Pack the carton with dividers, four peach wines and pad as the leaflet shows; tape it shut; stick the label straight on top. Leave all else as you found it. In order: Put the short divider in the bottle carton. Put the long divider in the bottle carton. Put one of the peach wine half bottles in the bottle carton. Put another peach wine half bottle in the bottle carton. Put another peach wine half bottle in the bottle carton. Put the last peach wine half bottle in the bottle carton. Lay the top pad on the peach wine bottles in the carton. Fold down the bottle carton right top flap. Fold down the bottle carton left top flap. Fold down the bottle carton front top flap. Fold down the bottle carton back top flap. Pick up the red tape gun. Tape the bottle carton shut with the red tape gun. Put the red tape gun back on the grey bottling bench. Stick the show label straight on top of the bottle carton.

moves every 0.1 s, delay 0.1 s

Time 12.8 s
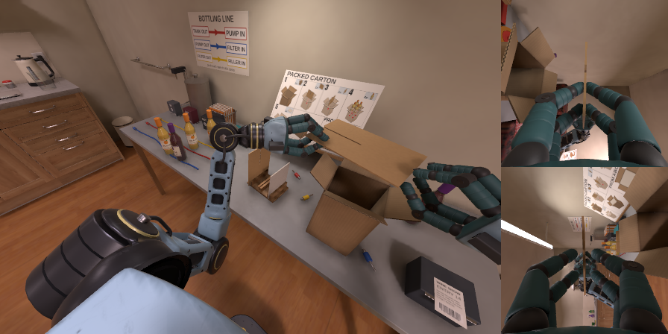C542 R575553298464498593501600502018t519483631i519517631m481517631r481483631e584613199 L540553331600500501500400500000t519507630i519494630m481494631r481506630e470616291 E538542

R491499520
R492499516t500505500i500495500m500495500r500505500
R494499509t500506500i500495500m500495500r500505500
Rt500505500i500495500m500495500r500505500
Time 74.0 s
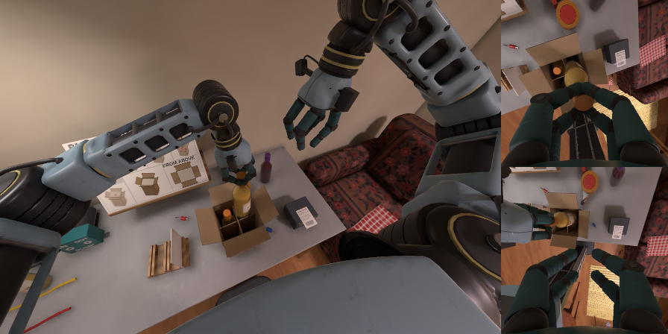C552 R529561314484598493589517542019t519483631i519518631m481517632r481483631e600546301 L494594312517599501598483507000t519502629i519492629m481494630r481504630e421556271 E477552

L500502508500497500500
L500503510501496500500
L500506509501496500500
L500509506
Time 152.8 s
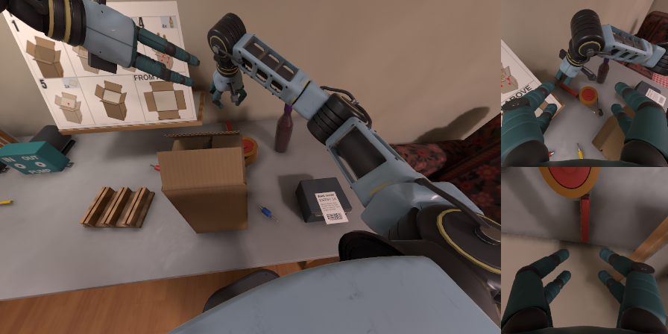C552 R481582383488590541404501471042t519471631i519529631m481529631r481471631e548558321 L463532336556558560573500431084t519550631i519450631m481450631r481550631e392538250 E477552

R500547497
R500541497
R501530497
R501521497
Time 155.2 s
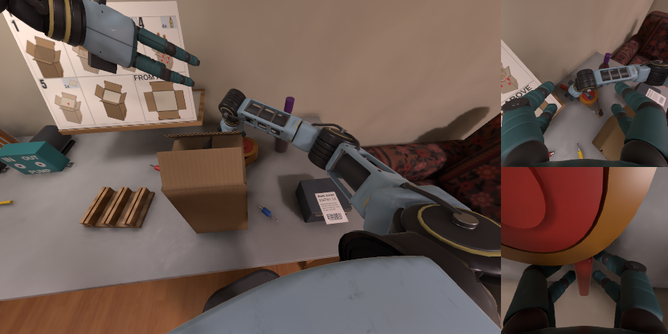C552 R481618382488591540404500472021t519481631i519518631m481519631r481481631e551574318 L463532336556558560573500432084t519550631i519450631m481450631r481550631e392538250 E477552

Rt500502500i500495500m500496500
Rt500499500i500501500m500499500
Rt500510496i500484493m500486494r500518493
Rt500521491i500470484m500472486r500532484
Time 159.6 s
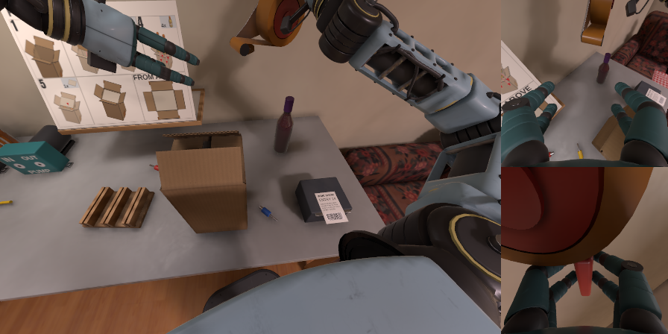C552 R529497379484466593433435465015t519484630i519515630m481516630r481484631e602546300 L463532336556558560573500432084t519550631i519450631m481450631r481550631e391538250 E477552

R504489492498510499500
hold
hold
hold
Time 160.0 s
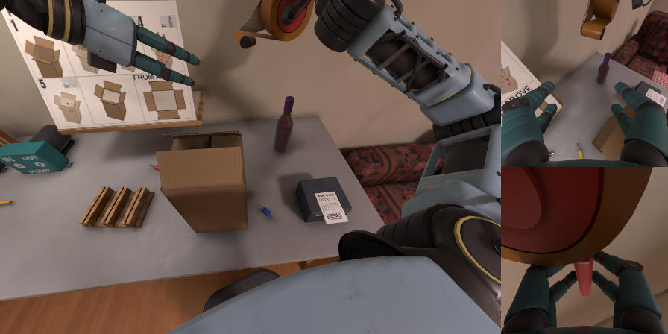C552 R530495378491468595429435472015t519484630i519515630m481516630r481484631e600545302 L463532336556558560573500432084t519550631i519450631m481450631r481550631e391538250 E477552

hold
hold
R499497497
R498497497
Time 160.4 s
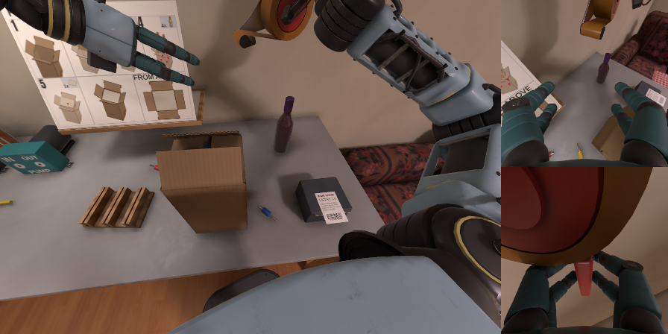C552 R530495378492468594429435472015t519484630i519515630m481516630r481484631e600545302 L463532336556558560573500432084t519550631i519450631m481450631r481550631e391538250 E477552

hold
hold
hold
hold
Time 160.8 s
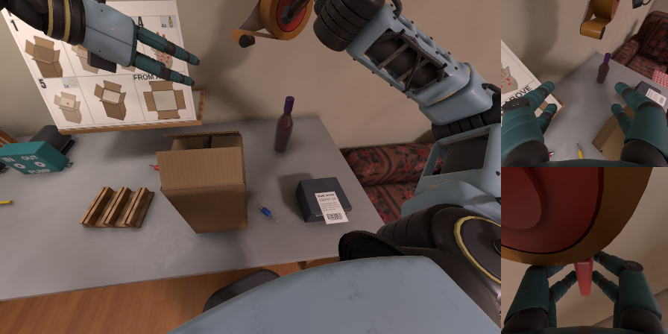C552 R530495377492468594429435472015t519484630i519515630m481516630r481484631e599545303 L463532336556558560573500432084t519550631i519450631m481450631r481550631e391538250 E477552

B495504495
B487512488
B477522478
B469531471
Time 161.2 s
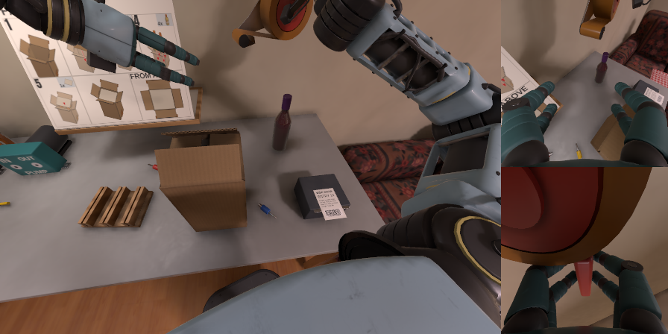C552 R530495377492468595429435472015t519484630i519515630m481516630r481484631e599545301 L463532335556558559573500432084t519550631i519450631m481450631r481550631e391538248 E477552

B461538464
B457542459
B454545455
B453546455
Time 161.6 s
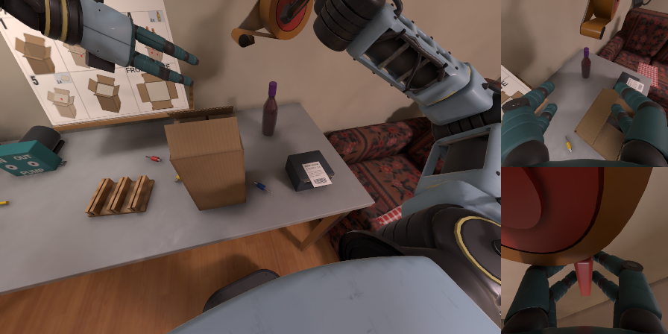C552 R530494377491468594429435472015t519484630i519515630m481516630r481484631e599545303 L463532336556558560573500431084t519550631i519450631m481450631r481550631e391538250 E477552

B454545456
B458542459
R499498499 B463537464
B469530471
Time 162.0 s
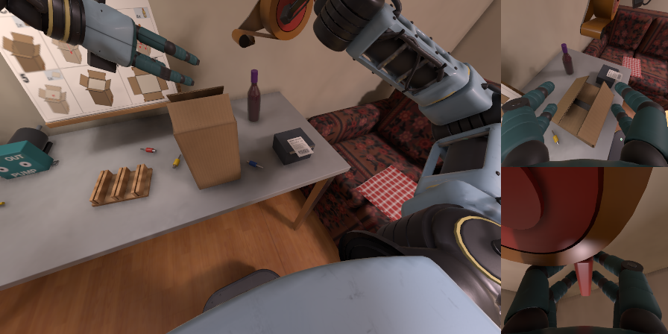C551 R530494378491468594429436472015t519484630i519515630m481516630r481484631e599545304 L463532336556557560573501432084t519550631i519450631m481450631r481550631e392538251 E477552

B478521479
B487512488
hold
hold
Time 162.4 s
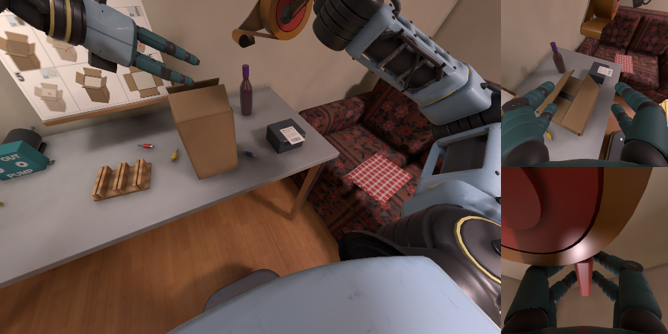C551 R530494378491468594429436472015t519484630i519515630m481516630r481484631e599545304 L463532337556557560573500432084t519550631i519450631m481450631r481550631e392538251 E477552

hold
hold
R500496495501500501500
hold
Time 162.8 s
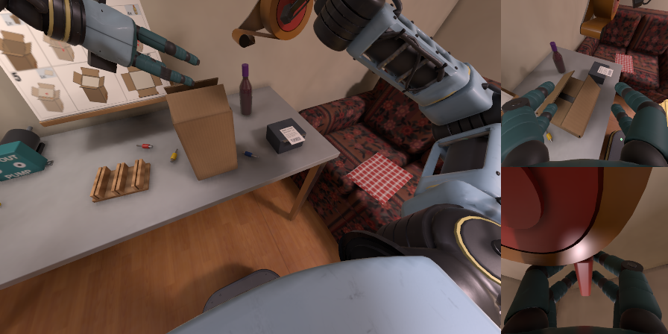C552 R530494377492468594429435472015t519484630i519515630m481516630r481484631e599545302 L463532336556558560573500432084t519550631i519450631m481450631r481550631e391538250 E477552

hold
hold
hold
hold
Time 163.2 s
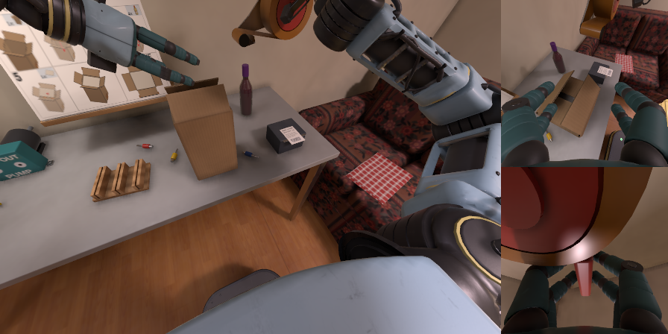C552 R530495377492468594429435471015t519484630i519515630m481516630r481484631e599545302 L463532336556558560573500432084t519550631i519450631m481450631r481550631e391538250 E477552

hold
E506493
E522472
E541448
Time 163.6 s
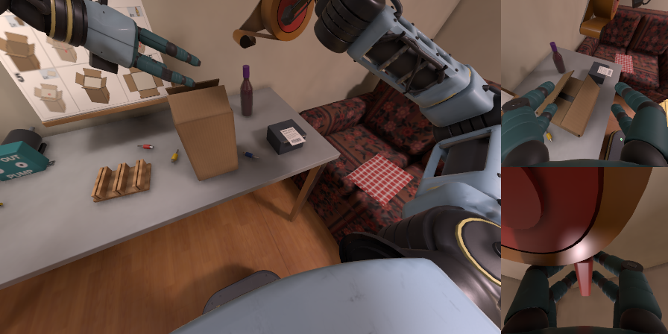C550 R533495376494468594429435473015t519484630i519515630m481516630r481484631e601546300 L465532336557558558571500430084t519550631i519450631m481450631r481550631e392539252 E478550

E552433
E546442
hold
hold
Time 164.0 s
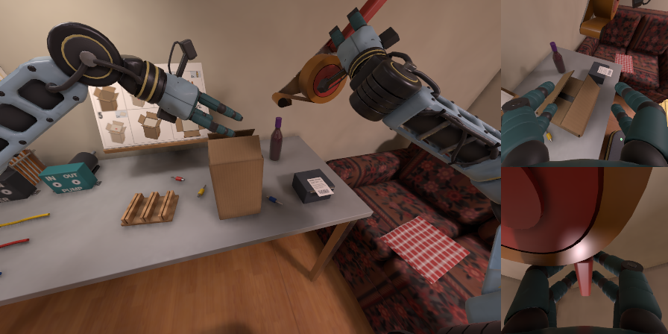C536 R561501364512468594425435487015t519484630i519515630m481516630r481484631e613552277 L487539338567558547557500418084t519550631i519450631m481450631r481550631e399545269 E489536

hold
hold
hold
hold
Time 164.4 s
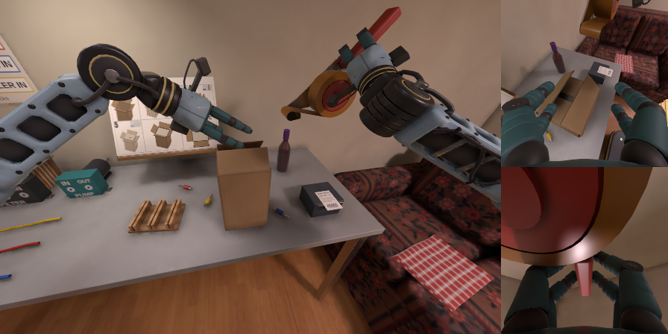C535 R563502363513468594425435488015t519484630i519515630m481516630r481484631e614553275 L489539338568558545555500417084t519550631i519450631m481450631r481550631e400546271 E490535

hold
R499505499 L497503506
R500513499 L494507514
R500526499 L490512526
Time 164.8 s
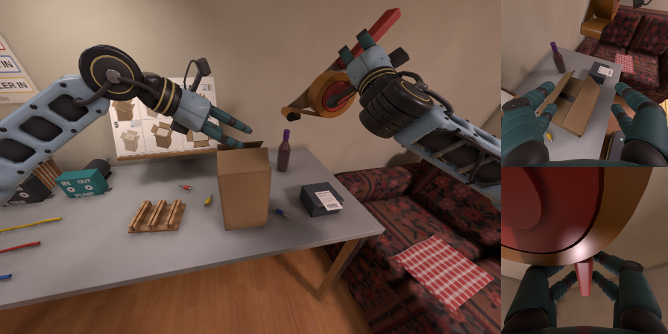C535 R563504364513468594425435488015t519484630i519515630m481516630r481484631e614553274 L488540340568558545555500417084t519550631i519450631m481450631r481550631e400546272 E490535

R500536499500500500500 L488515533
R500547499 L489514531500499499500
R499553499 L491511524
R499552499 L494507513
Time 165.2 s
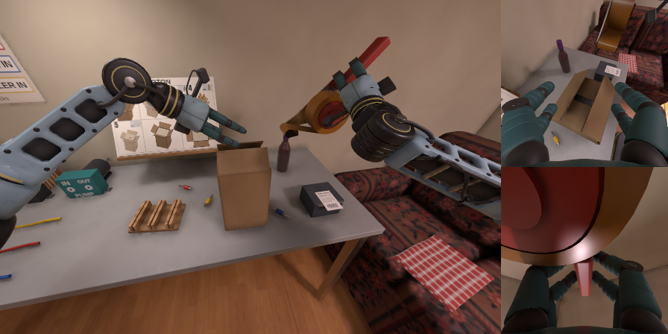C535 R564519363513467594424436488015t519484630i519515630m481516630r481484631e617557270 L485545351568558545555499417084t519550631i519450631m481450631r481550631e403549274 E490535

R499546498
R499533498 L498500500
R499522499
R499511499
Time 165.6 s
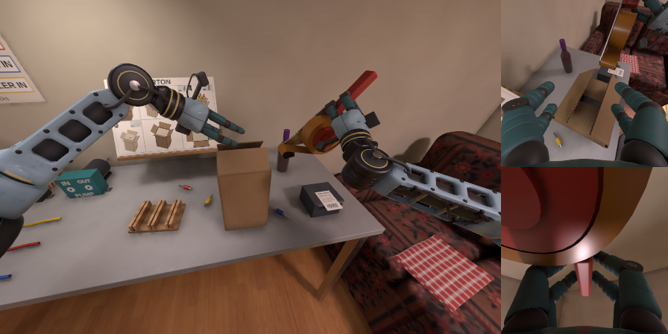C535 R564533364513467594424436488015t519484630i519515630m481516630r481484631e618560268 L484546353568557546556500417084t519550631i519450631m481450631r481550631e403549274 E490535

R499506499
hold
hold
hold
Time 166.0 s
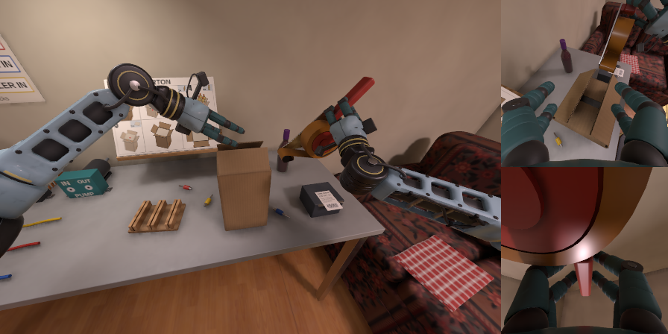C535 R564535364513468594424436488015t519484630i519515630m481516630r481484631e618560268 L484546353568557546556500417084t519550631i519450631m481450631r481550631e403549274 E490535

hold
hold
L498499498
hold
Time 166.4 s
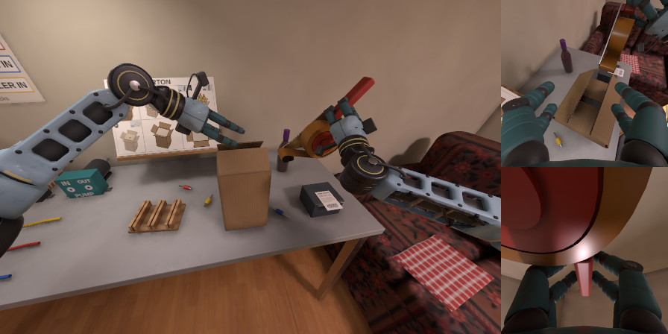C535 R564535364513468594424436488015t519484630i519515630m481516630r481484631e618560268 L484546353568557546556500417084t519550631i519450631m481450631r481550631e403549274 E490535

hold
hold
R499505499500500502500 L498508498
R499514499499499503500 L498517498t500493500i500506500m500506500r500494500
